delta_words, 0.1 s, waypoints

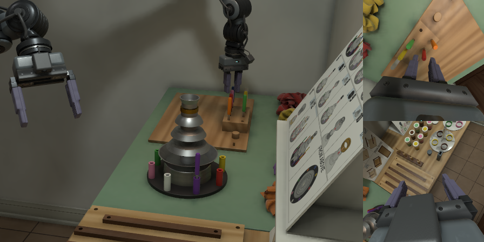R -248 364 869, 31 77 -56, -88 0 -48, 94. L 196 565 1637, 0 100 0, -94 1 -33, 29. Camera 1561, 1 39 92, 100 -2 0

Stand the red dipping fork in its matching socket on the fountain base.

R away 1 tipaway 0 L down 34 tipaway 0
